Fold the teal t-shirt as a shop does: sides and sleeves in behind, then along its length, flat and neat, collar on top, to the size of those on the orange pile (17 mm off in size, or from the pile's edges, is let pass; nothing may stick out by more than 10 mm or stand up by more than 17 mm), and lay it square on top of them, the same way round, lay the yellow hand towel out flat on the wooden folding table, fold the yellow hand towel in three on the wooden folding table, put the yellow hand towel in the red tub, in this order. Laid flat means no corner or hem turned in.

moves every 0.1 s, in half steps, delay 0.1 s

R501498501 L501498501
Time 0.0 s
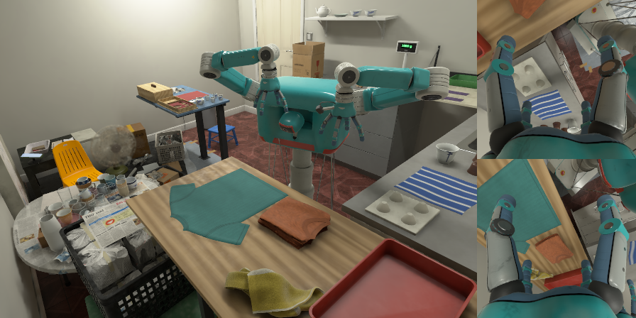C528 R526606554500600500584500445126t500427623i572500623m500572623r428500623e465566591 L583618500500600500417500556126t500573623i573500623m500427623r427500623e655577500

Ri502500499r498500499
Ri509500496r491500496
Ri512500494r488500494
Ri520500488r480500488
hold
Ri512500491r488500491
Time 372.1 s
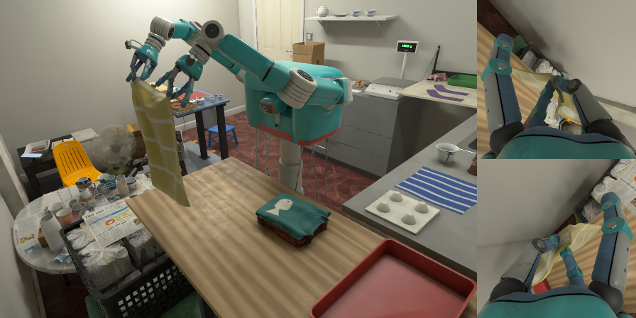C528 R405560519453569445562570535000t500499624i576500621m500507625r425500622e447536618 L445563471434568469457431441000t500501623i575500622m500493625r424500622e540566475

hold
hold
hold
hold
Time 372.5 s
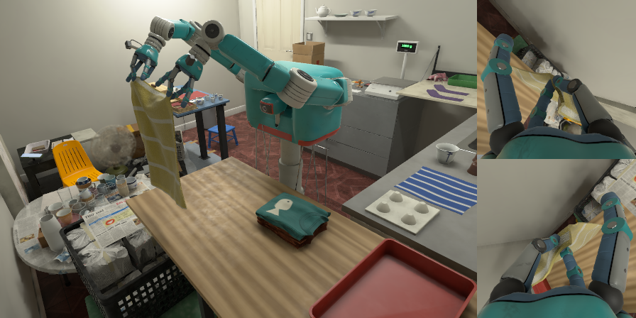C528 R405560519453569445562570535000t500499624i576500621m500507625r425500622e447536618 L445563471434568469457431441000t500501623i575500622m500493625r424500622e540566475

hold
hold
hold
hold
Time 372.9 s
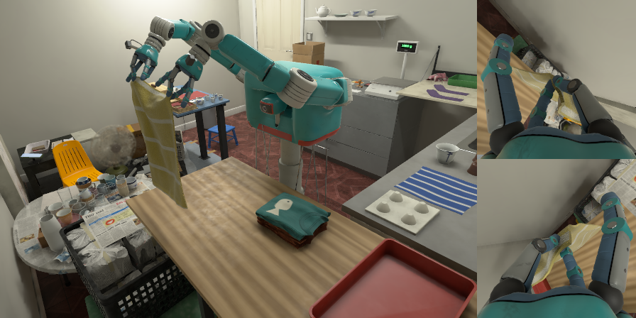C528 R405560519453569445562570535000t500499624i576500621m500507625r425500622e447536618 L445563471434568469457431441000t500501623i575500622m500493625r424500622e540566475

hold
hold
hold
hold
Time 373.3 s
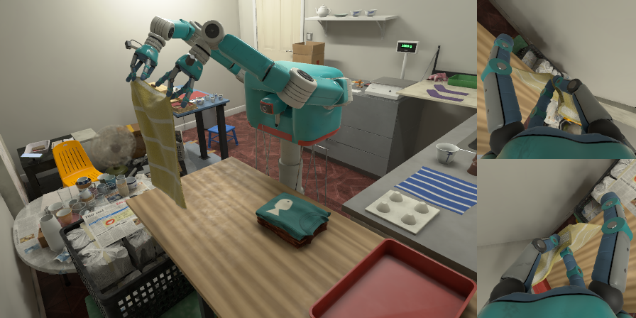C528 R405560519453569445562570535000t500499624i576500621m500507625r425500622e447536618 L445563471434568469457431441000t500501623i575500622m500493625r424500622e540566475

hold
hold
hold
hold
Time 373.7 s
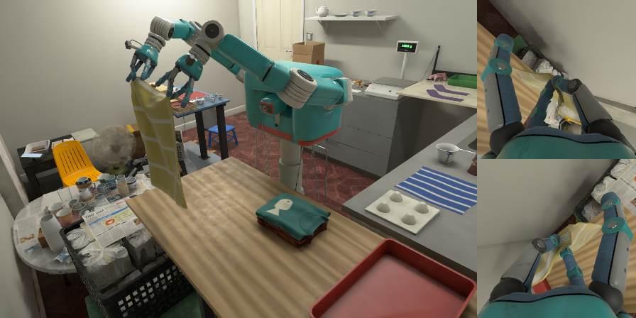C528 R405560519453569445562570535000t500499624i576500621m500507625r425500622e447536618 L445563471434568469457431441000t500501623i575500622m500493625r424500622e540566475

hold
hold
hold
hold
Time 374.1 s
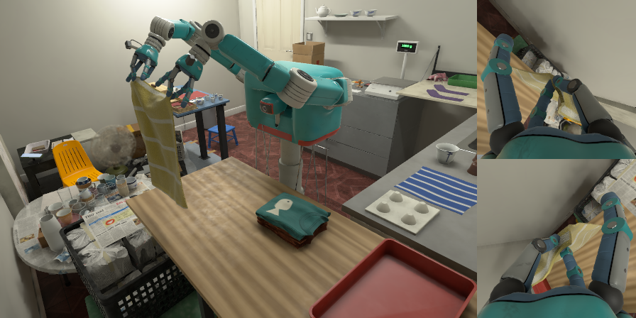C528 R405560519453569445562570535000t500499624i576500621m500507625r425500622e447536618 L445563471434568469457431441000t500501623i575500622m500493625r424500622e540566475

hold
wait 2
E500501
E500515
E500542
